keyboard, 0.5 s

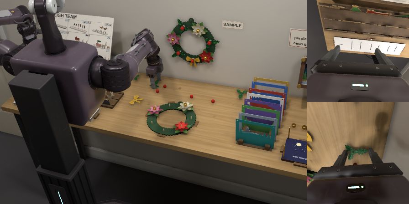R -121 1227 1789, 0 100 0, 38 0 93, 67. L -699 1033 1759, 0 100 0, 92 0 -39, 110. Base. Camera 1242, -7 60 80, 99 11 0

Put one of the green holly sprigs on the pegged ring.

R> a4 r47 s46 q16 x1
